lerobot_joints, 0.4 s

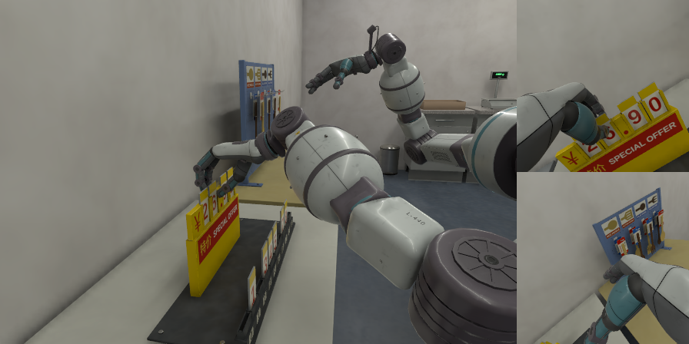R joints 17 76 77 124 73 -95 96, 519 -588 445, 72 37 -58, 43 -90 -5, 119, tips 21 -14 152, 30 130 154, 6 130 155. L joints 121 16 -72 94 35 -71 59, 875 -190 211, 38 -16 -91, -86 31 -41, 18, tips 22 -52 152, 30 -90 155, 6 -90 154. Torso joints 278. Camera 820 615 482, -5 -96 -27, -100 6 -2
{"right_j1.pos": 16.9, "right_j2.pos": 75.5, "right_j3.pos": 77.2, "right_j4.pos": 123.5, "right_j5.pos": 73.3, "right_j6.pos": -94.9, "right_j7.pos": 96.2, "right_grip.pos": 100, "right_thumb_x.pos": 21.3, "right_thumb_y.pos": -13.5, "right_thumb_z.pos": 151.9, "right_index_x.pos": 30.0, "right_index_y.pos": 129.6, "right_index_z.pos": 153.6, "right_middle_x.pos": 5.7, "right_middle_y.pos": 130.2, "right_middle_z.pos": 154.5, "left_j1.pos": 120.5, "left_j2.pos": 15.5, "left_j3.pos": -72.2, "left_j4.pos": 93.9, "left_j5.pos": 35.3, "left_j6.pos": -70.5, "left_j7.pos": 58.5, "left_grip.pos": 15, "left_thumb_x.pos": 22.3, "left_thumb_y.pos": -51.9, "left_thumb_z.pos": 152.2, "left_index_x.pos": 29.7, "left_index_y.pos": -90.2, "left_index_z.pos": 155.1, "left_middle_x.pos": 5.7, "left_middle_y.pos": -89.9, "left_middle_z.pos": 154.2, "t1.pos": 278.2}

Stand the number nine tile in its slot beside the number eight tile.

{"right_j1.pos": 16.9, "right_j2.pos": 75.3, "right_j3.pos": 77.1, "right_j4.pos": 123.6, "right_j5.pos": 73.2, "right_j6.pos": -94.8, "right_j7.pos": 96.1, "right_grip.pos": 100, "right_thumb_x.pos": 21.2, "right_thumb_y.pos": -13.5, "right_thumb_z.pos": 151.9, "right_index_x.pos": 30.0, "right_index_y.pos": 129.5, "right_index_z.pos": 153.6, "right_middle_x.pos": 5.7, "right_middle_y.pos": 130.2, "right_middle_z.pos": 154.5, "left_j1.pos": 123.7, "left_j2.pos": 13.2, "left_j3.pos": -71.1, "left_j4.pos": 92.1, "left_j5.pos": 37.3, "left_j6.pos": -73.2, "left_j7.pos": 57.9, "left_grip.pos": 15, "left_thumb_x.pos": 22.3, "left_thumb_y.pos": -51.6, "left_thumb_z.pos": 152.1, "left_index_x.pos": 30.2, "left_index_y.pos": -90.6, "left_index_z.pos": 155.0, "left_middle_x.pos": 5.7, "left_middle_y.pos": -90.3, "left_middle_z.pos": 154.2, "t1.pos": 279.7}
